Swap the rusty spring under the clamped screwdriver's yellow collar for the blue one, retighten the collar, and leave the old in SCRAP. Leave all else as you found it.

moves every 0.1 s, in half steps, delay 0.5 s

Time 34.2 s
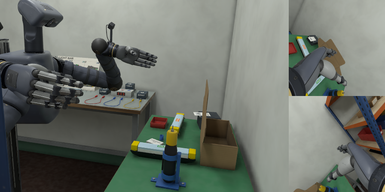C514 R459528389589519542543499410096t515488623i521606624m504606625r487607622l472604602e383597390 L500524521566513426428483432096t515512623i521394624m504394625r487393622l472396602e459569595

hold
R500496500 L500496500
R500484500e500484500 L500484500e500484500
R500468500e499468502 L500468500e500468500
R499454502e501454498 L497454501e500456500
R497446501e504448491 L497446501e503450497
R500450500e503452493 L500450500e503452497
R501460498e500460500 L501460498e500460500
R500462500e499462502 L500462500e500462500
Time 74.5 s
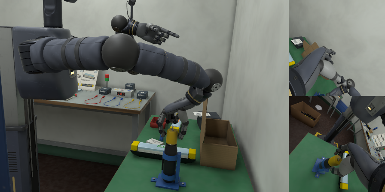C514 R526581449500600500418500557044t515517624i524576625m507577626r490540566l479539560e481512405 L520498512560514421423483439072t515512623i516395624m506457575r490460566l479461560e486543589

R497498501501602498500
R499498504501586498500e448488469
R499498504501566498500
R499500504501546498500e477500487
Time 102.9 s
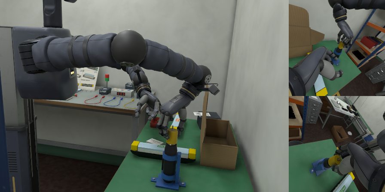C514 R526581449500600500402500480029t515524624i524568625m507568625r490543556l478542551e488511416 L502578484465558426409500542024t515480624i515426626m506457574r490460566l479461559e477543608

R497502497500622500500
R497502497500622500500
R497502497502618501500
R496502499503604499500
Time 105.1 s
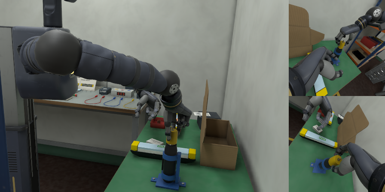C514 R525581449500600499537501593036t514521624i524572625m507572625r490543556l478542551e458514383 L502578484465558426409500543024t515480624i515426626m506457574r490460566l479461559e477543608

R500500500498382499500r500500502
R501498498498382499500r500500502l500500502
R499500497498382499500e546488569
R501500498496382499500l501500501
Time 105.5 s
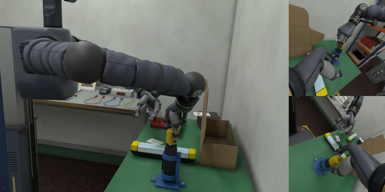C514 R525581449500600500460500591045t515517624i524576625m507577625r490540562l478539556e473518395 L502578484465558426409500542024t515480624i515426626m506457574r490460566l479461559e477543608

R500498500496382499500e525462552
R501500498496382499500e513450539
R501498498499380497500
R499498497498380499500
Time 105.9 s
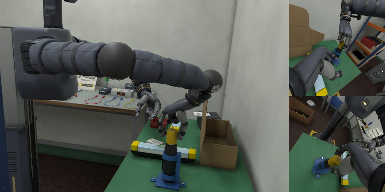C514 R525581449500600502404499528045t515517624i524576625m507577625r490540565l478539559e485516411 L502578484465558426409500542024t515480624i515426626m506457574r490460566l479461559e477543608

R499500497498382499500e487466489
R501500498500384500500
R500500500500384500500
R500500500500384500500
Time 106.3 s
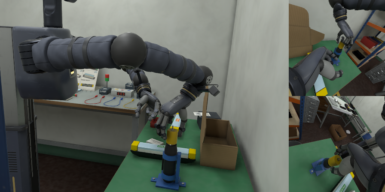C514 R526581449500600500417500444045t515517624i524576625m507577625r490540566l479539559e488508419 L502579484465558426409500543024t515480624i515426626m506457574r490460566l479461559e477543608

R500500500500384500500
R500500500500384500500
R498500499500384500500e431516413
R498498499500394500500e425540411
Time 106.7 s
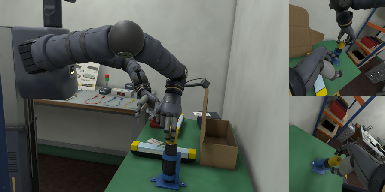C514 R526581449500600500481500402045t515517624i524576625m507577625r490540566l479539559e486503416 L502578484465558426410500543024t515480624i515426626m506457574r490460566l479461559e477543608

R501498498501410498500
R501500498501434498500
R500500500501454498500
R502500501500476500500
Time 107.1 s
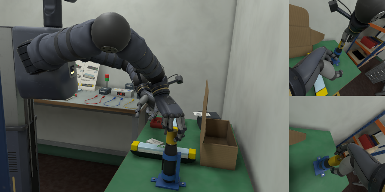C514 R526581449500600500571500429045t515517624i524576625m507577625r490540566l479539559e473501398 L502578484465558426409500543024t515480624i515426626m506457574r490460566l479461559e477543608

R503500499502492501500
hold
hold
R500500500500502500500t500504500i500497500m499496500
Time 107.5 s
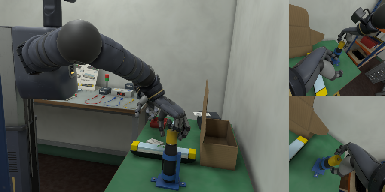C514 R525581449500600500598500482045t515517624i524576625m507577625r490540566l479539559e461506386 L502578484465558426409500543024t515480624i515426626m506457574r490460566l479461559e477543608

Rt500512500i500489500m499488500
R500500500500502500500t500509500i500491500m500491500
Rt500507499i499497500m500497499
R498502499499502502500t501515496i499495498m500495497r500500497l500500498
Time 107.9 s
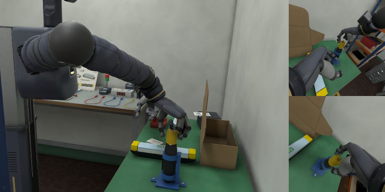C514 R526581449500600500599500490045t515517624i524576625m507577625r490540566l479539559e460507386 L502578484465558426409500542024t515480624i515426626m506457574r490460566l479461559e477543608

R498502499499504502500t502525492i498490497m499490495
R500500500500510500500i499489497r500500497l501500497
R500500500500520500500t502524493i498487497m500488496r500500497
R502500501500544500500l501501498
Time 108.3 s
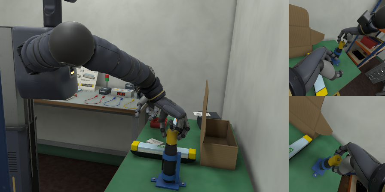C514 R526581449500600500599500488032t515523625i524570626m506570626r490540566l479539559e460507386 L502578484465558426409500543024t515480624i515426626m506457574r490460566l479461559e477543608

R502500501500570500500r500500497l500500498
R500500500498594499500l500500498e571490566
R501500498497610501500t503524492r500501497l500500498
R503500499499618502500
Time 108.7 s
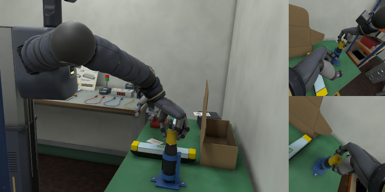C514 R525581449500600500599500485030t515525624i524570625m506570625r490540563l479539557e461507386 L502578484465558426409500543024t515480624i515426626m506457574r490460566l479461559e477543608

R501500498500620500500t503522493i499489497m499490497r500501498l500501498e559512574
R501500498498620499500t504525492i499488497m499489496r500501498e548500570
R499500497497620501500e539492566
R499498497499620502500m500490497r500501499l500501499e528492554
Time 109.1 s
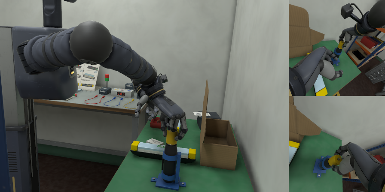C514 R525581449500600500574500433029t514525624i524570625m506569625r490540560l479540554e475505399 L502578484465558426409500542024t515480624i515426626m506457574r490460566l479461559e477543608

R501498498500620500500r499501499
R499500497500620500500
R499498497502620501500e504524500
R499498497502620501500
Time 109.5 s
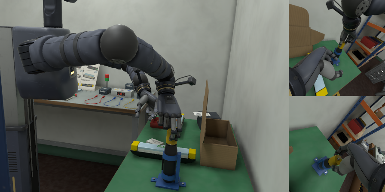C514 R526581449500600500495500400029t514524624i524569625m505568625r490541557l478541552e486506414 L502578484465558426409500542024t515480624i515426626m506457574r490460566l479461559e477543608

R499500497501620498500
R497498497501620498500
R497498497501620498500
R497498497502620501500
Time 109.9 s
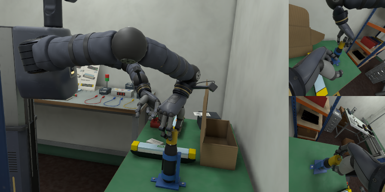C514 R526581449500600499419500441029t514524624i524569625m506568625r490542556l478542551e489510419 L502579484465558426409500542024t515480624i515426626m506457574r490460566l479461559e477543608

R498498499503620499500
R498498499501620498500
R498498499501622498500
R498498499501622498500t506525492r500501500
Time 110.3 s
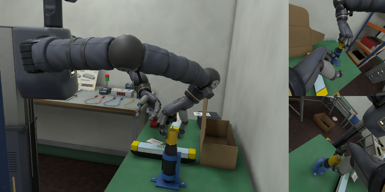C514 R526581449500600499401500514029t514524624i524569625m506568625r490542556l478542551e486513413 L502579484465558426409500542024t515480624i515426626m506457574r490460566l479461559e477543608

R498498499501618498500e415480437
R498498499501606496500
R498498499501590496500
R498498499501568498500
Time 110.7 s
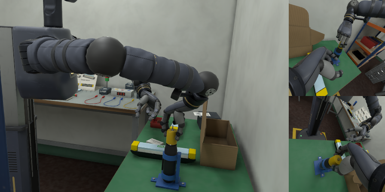C514 R526581449499600499458501591029t514525624i524569625m506569625r490542556l478542551e470513392 L502579484465558426409500543024t515480624i515426626m506457574r490460566l479461559e477543608

R497498501501546498500e478490489
R499498502501524498500
hold
hold
